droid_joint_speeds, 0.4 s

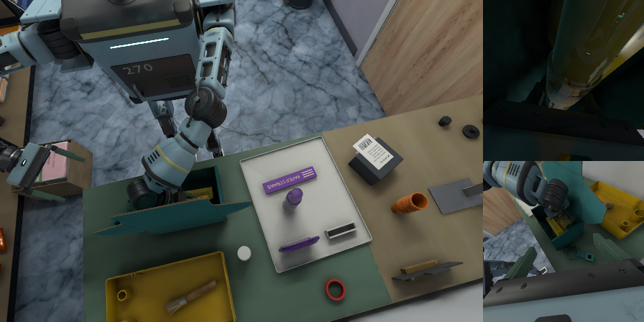R joints 115 76 -101 113 -52 46 -43, 454 -252 284, 32 75 -58, 92 -40 0, 110. L joints 96 -11 -110 45 -103 97 -30, 548 47 77, 10 54 -84, -99 -1 -12, 55. Torso joints 503. Base. Camera 755 206 940, -37 4 -93, 18 98 -3

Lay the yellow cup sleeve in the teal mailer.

[0.00, 0.00, 0.00, 0.00, 0.00, 0.00, 0.00, 0.00, -0.11, -0.07, -0.04, -0.16, -0.04, -0.08, -0.04, 0.37, 0.000, 0.000, 0.000, 0.000]
